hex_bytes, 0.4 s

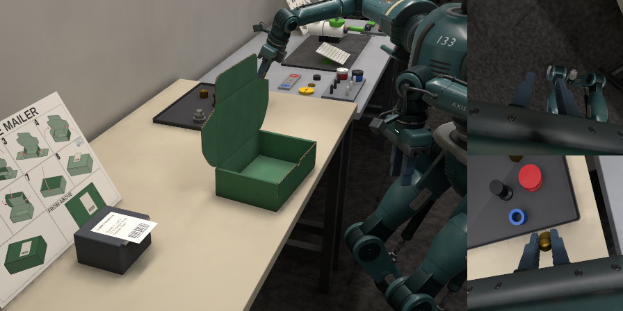R 88 651 1829, -36 92 15, 43 2 90, 18. L 354 609 1075, -1 100 -1, -25 1 97, 34. Base. Camera 752, 0 46 89, 100 1 0

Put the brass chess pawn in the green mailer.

4AA4445FB7F47E681EEB9800800800800800800B0B800800800
